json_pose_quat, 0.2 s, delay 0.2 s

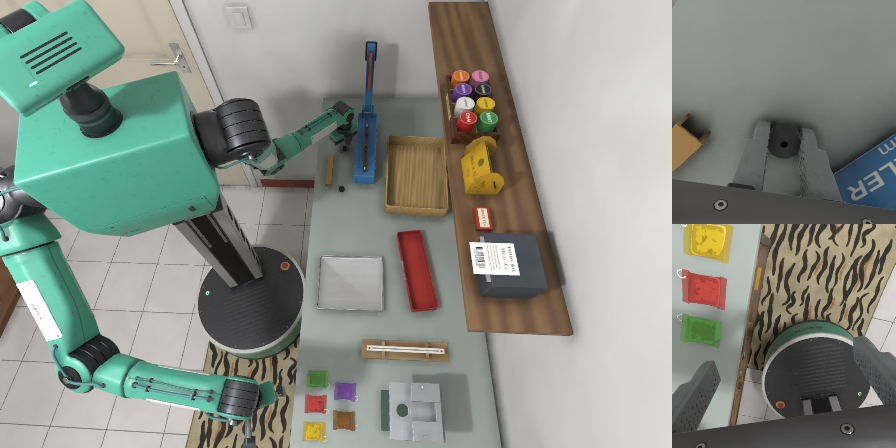R 570 75 195, 0 0 -100, 0 -100 0, 110. L -290 634 14, 1 0 -100, -22 97 0, 23. Base. Camera 678 285 1229, -45 13 -88, 35 94 -4
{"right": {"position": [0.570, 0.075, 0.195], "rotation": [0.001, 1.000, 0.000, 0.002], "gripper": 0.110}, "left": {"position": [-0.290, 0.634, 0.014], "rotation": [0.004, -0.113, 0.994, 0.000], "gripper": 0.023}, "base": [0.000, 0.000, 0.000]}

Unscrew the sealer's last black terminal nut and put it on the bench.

{"right": {"position": [0.570, 0.074, 0.195]}, "left": {"position": [-0.289, 0.634, 0.012], "rotation": [0.004, -0.111, 0.994, -0.001], "gripper": 0.038}}
